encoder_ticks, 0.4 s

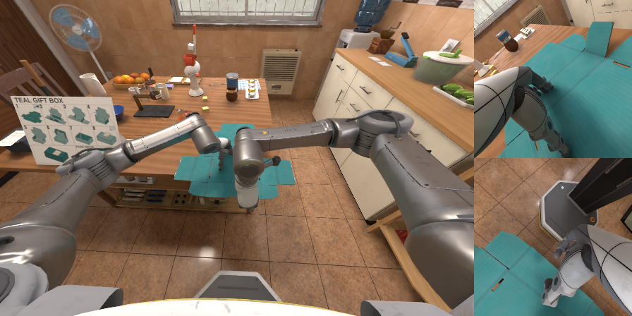R joints 76 34 -80 114 -103 84 88, 442 -25 50, 62 7 -78, -78 -10 -62, 28, tips 15 20 122, 17 81 124, 7 47 80, -11 44 71. L joints 53 42 -52 99 -140 69 -129, 639 76 17, 2 -5 -100, -98 22 -3, 104, tips 9 9 133, 25 -113 135, 7 -114 135, -11 -113 131. Torso joints 635. Base. Head 2 47. Camera 133 4 573, 68 2 -74, 4 -100 0
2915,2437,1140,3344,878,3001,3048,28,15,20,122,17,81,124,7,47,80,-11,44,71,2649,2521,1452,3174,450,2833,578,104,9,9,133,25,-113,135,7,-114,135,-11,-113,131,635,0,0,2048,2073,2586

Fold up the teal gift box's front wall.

2900,2435,1131,3332,866,2988,3033,28,15,20,122,17,81,124,7,47,80,-11,44,71,2645,2518,1448,3160,463,2830,570,90,10,2,135,25,-112,135,7,-96,138,-11,-113,131,634,0,0,2048,2073,2586
